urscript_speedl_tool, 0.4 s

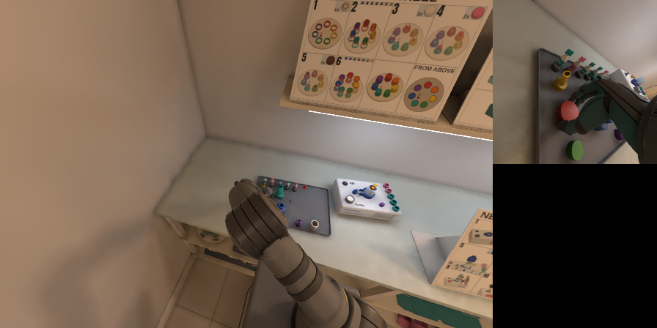R 81 718 416, 0 100 0, 84 0 55, 36, tips 12 12 105, 20 59 106, 6 61 105. Base. Head 17 49. Camera 735, 0 75 66, 100 0 0

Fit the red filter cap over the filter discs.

speedl(in_tool([0.000, 0.000, -0.004, 0.00, 0.00, 0.00]), a=5)
rq_move(204)
set_thumb([0.005, 0.071, -0.028])
set_index([-0.004, -0.040, -0.014])
set_middle([-0.001, -0.036, -0.014])
set_base([0.000, 0.000, 0.000])
set_head([0.00, 0.00])
